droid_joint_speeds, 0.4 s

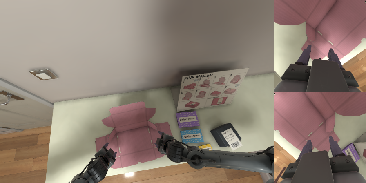R joints -1 52 -73 125 12 -64 9, 220 -147 113, 33 12 -94, 84 -50 23, 60. L joints -5 51 -68 125 11 -63 6, 220 148 113, 33 -12 -94, -83 -51 -23, 60. Torso joints 719. Base. Head -12 68. Camera 217 -12 927, 37 -8 -92, -21 -98 0

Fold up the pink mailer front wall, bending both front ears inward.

[-0.72, -0.52, 1.46, -0.03, -2.23, -0.28, -0.43, 0.37, -0.65, -0.57, 1.34, -0.03, -2.03, -0.34, -0.60, 0.36, 0.000, 0.000, 0.000, 0.000, 0.00, 0.00]
